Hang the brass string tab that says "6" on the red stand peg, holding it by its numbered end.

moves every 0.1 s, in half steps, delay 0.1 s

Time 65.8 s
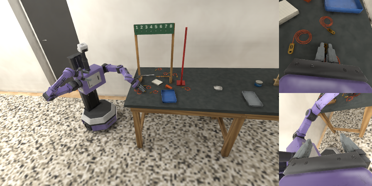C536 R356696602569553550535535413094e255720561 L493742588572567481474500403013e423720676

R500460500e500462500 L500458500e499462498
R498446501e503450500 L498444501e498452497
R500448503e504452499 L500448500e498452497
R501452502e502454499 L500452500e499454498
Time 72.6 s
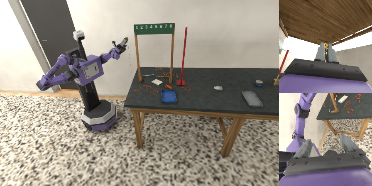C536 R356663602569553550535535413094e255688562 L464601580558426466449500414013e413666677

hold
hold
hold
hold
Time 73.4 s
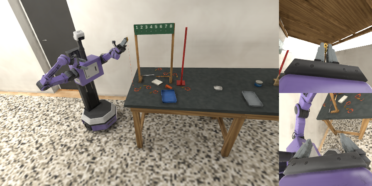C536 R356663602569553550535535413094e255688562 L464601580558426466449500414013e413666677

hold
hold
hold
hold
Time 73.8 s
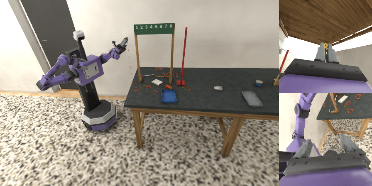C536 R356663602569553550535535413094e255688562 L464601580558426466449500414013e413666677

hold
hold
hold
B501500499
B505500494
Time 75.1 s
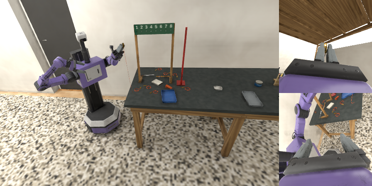C536 R356663582577553536519535408094e249688560 L458601540550426456434500425013e426666644

B560496425
L498500497 B563496424
R499500498 B566495421
L499500498 B567495417
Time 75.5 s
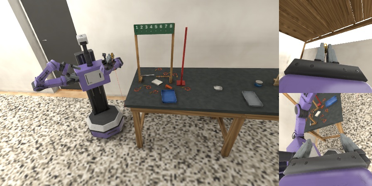C536 R351663557583553518498535406094e242688560 L441601494540426446419500441013e433666603

B567495418
B566495419
B564495420
B562495423
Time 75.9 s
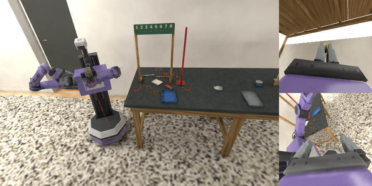C536 R339663532585553498475535410094e234688561 L411601448525426438407500463013e430666556

B559495428
B555496433
L500498503 B550496440
B545497446
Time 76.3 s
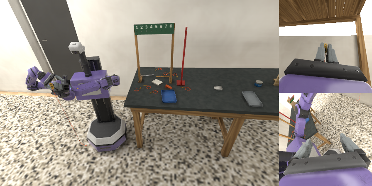C536 R323663512582553479456535417094e228688564 L375601415511426434401500484013e417666516

B539498454
L502498503 B532498462
B525498469
R502500503 L504498505 B518499479
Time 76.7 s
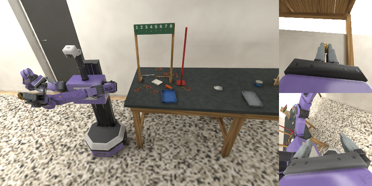C536 R311664501578553467444535425094e224688567 L348601397501426433400500499013e404666491

B510499490
L507498502 B504499497
R504498502 B504499502
B507499507
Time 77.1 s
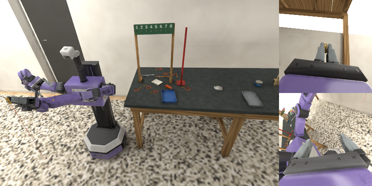C536 R308664497577553464442535427094e223688566 L341601392499426433400500502013e401666484

B512499515
B517499524
L505502496 B522500532
R503500498 B527500539
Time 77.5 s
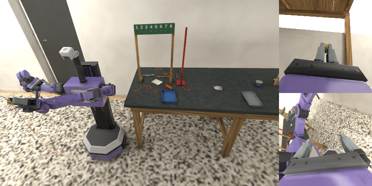C536 R309663492578553466444535425094e222688557 L346601388501426433400500499013e403666481

L506500498 B531501545
L502502496500498500500 B536501552
B540502559
R503500498 L503502498 B543503563
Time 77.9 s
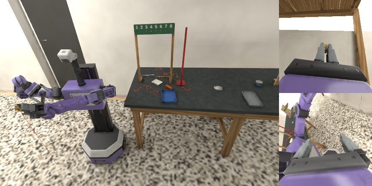C536 R317663474581553475452535419094e223688530 L365600375508425434401500488013e412666474

B547503568
B551504570
B554504574
B556505576
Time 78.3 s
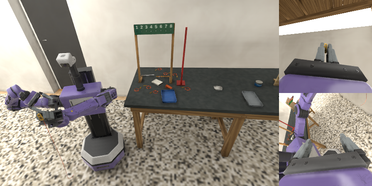C536 R334663449584553490468535412094e232688486 L399601360520425436405500470013e427666465

L504500499 B559505579
B561506581
L506500501 B564506582
B565507583
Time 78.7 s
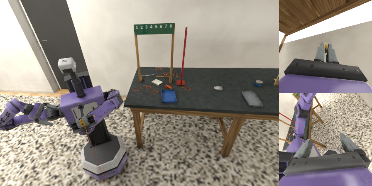C536 R361663421584553510489535407094e253688435 L445601350534426443414500449013e447666459

B567507584
B567507583
B568506582
B568507583
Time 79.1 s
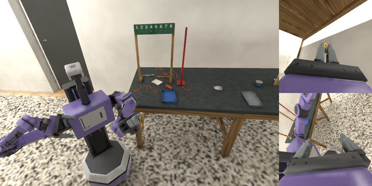C536 R398664399579553531513535407094e290688384 L498601351548426453430500429013e472666457

B569507585
B568507584
B567506581
B566506580
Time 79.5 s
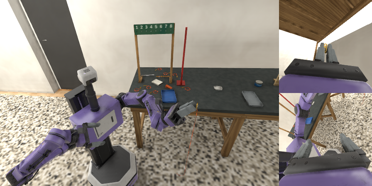C536 R441664386568553550536535414094e340688344 L549601365558426467451500413013e497666462

B564506580
B563506578
B561505574
B559505571
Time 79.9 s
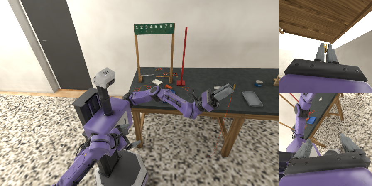C536 R483664384554553566557535426094e396688319 L593601391564426483474500403013e519666472

B556505568
L497498502 B553504563
B549504558
B546503554
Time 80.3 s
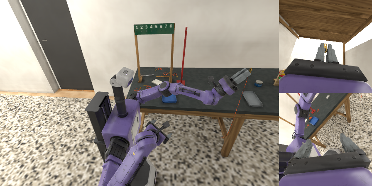C536 R520664392538553576571535440094e449688309 L626601423567426497496500400013e536666485

L496498501 B543503549
B539502544
B535502539
L497498500 B531501533
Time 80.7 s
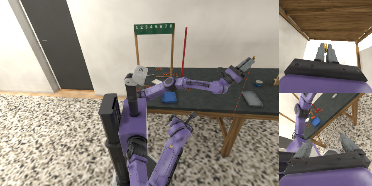C536 R547664403524553581581535453094e491688310 L646601452566426509513500401013e547666498

B527501528
L498498497 B522501522
B518501517
R496498498 L496498495 B513500512
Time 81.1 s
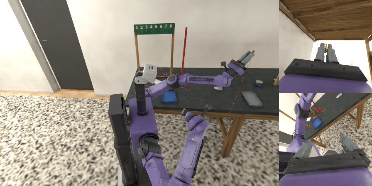C536 R563664413516553583585535461094e517688313 L656601471565426515523500403013e553666506

B508500508
hold
hold
R497500500
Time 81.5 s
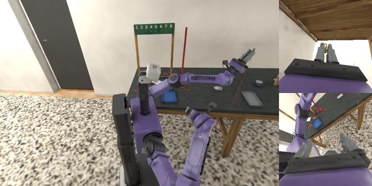C536 R567663415514553584586535463094e524688315 L660601475565426517525500403013e555666507

hold
hold
hold
L498498501
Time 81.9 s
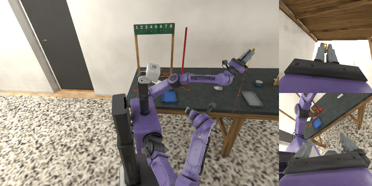C536 R567664415514553584586535463094e524688315 L659601475565426517525500403013e555666508

hold
hold
hold
hold
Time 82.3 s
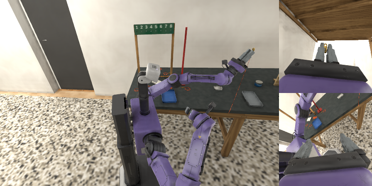C536 R567663415514553584586535464094e524688315 L659601476565426517526500403013e555666508

hold
hold
hold
hold
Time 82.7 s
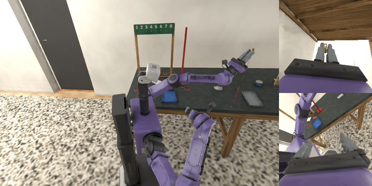C536 R567663415514553584586535464094e524688315 L659601476564426517526500403013e555666508

hold
hold
hold
hold
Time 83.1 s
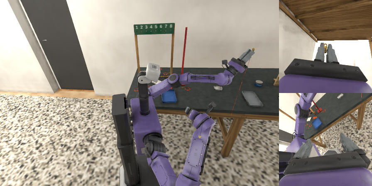C536 R567664415514553584586535464094e524688315 L659601476565426517526500403013e555666508

hold
hold
hold
hold
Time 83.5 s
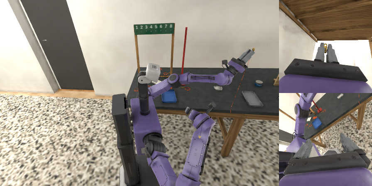C536 R567664415514553584586535464094e524688315 L659601475565426517526500403013e555666508

hold
hold
hold
hold
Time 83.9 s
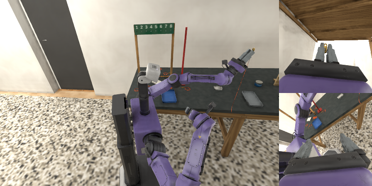C536 R567664415514553584586535464094e524688315 L659601475565426517526500403013e555666508

hold
hold
hold
hold
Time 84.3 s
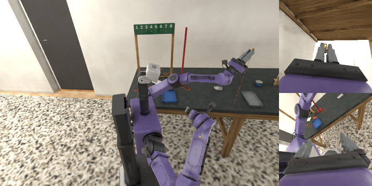C536 R567664415514553584586535464094e524688315 L659601475565426517526500403013e555666508

hold
hold
hold
hold
L492500519500494500500
